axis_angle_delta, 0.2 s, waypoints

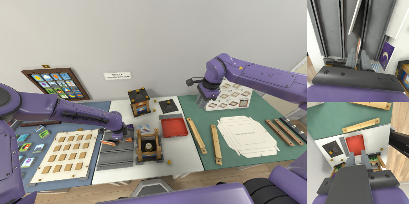R 449 -290 303, 0 0 -100, -100 3 0, 22. L 417 151 66, 0 0 -100, 99 -10 0, 17. Base. Camera 129 -9 702, 67 -8 -74, -11 -99 0

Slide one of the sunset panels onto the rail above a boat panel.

right position: 0.0 0.0 0.0; rotation: -0.18 0.34 0.92 0.6
left position: 0.0 0.0 0.1; rotation: -0.01 -0.23 0.97 0.5; gripper: 0.0
base: 0.0 0.0 0.0
